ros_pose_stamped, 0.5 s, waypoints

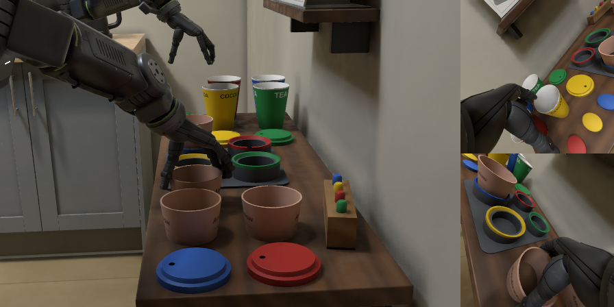R 479 -183 46, 0 0 -100, 87 49 0, 81, tips 12 -16 101, 18 93 102, 3 93 103, -10 94 100, -24 93 82. L 484 333 172, 0 0 -100, -97 26 0, 81, tips 13 10 103, 18 -89 104, 3 -90 105, -11 -90 102, -24 -88 86. Base. Camera 472 -1075 370, 7 95 -30, 100 -8 -1
right_pose: {position: {x: 0.4786, y: -0.1829, z: 0.0462}, orientation: {x: 0.504, y: 0.864, z: 0.000, w: 0.001}}
right_gripper: {position: 0.0806}
right_thumb: {thumb_x: 0.0124, thumb_y: -0.0161, thumb_z: 0.1007}
right_index: {index_x: 0.0178, index_y: 0.0935, index_z: 0.1022}
right_middle: {middle_x: 0.0032, middle_y: 0.0934, middle_z: 0.1033}
right_ring: {ring_x: -0.0103, ring_y: 0.0944, ring_z: 0.0995}
right_little: {little_x: -0.0236, little_y: 0.0926, little_z: 0.0824}
left_pose: {position: {x: 0.4841, y: 0.3331, z: 0.1716}, orientation: {x: -0.610, y: 0.793, z: 0.000, w: 0.000}}
left_gripper: {position: 0.0806}
left_thumb: {thumb_x: 0.0127, thumb_y: 0.0104, thumb_z: 0.1033}
left_index: {index_x: 0.0177, index_y: -0.0890, index_z: 0.1042}
left_middle: {middle_x: 0.0033, middle_y: -0.0895, middle_z: 0.1052}
left_ring: {ring_x: -0.0105, ring_y: -0.0901, ring_z: 0.1021}
left_little: {little_x: -0.0237, little_y: -0.0879, little_z: 0.0857}
base: {forward: 0.0000, left: 0.0000, turn_left: 0.000}

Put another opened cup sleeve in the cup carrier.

right_pose: {position: {x: 0.4786, y: -0.1829, z: 0.0459}, orientation: {x: 0.504, y: 0.864, z: 0.000, w: 0.001}}
right_gripper: {position: 0.0768}
right_thumb: {thumb_x: 0.0125, thumb_y: -0.0144, thumb_z: 0.1015}
right_index: {index_x: 0.0178, index_y: 0.0886, index_z: 0.1046}
right_middle: {middle_x: 0.0032, middle_y: 0.0831, middle_z: 0.1049}
right_ring: {ring_x: -0.0103, ring_y: 0.0847, ring_z: 0.1018}
right_little: {little_x: -0.0237, little_y: 0.0864, little_z: 0.0863}
left_pose: {position: {x: 0.4842, y: 0.3332, z: 0.1715}, orientation: {x: -0.610, y: 0.793, z: 0.000, w: 0.001}}
base: {forward: 0.0000, left: 0.0001, turn_left: 0.000}
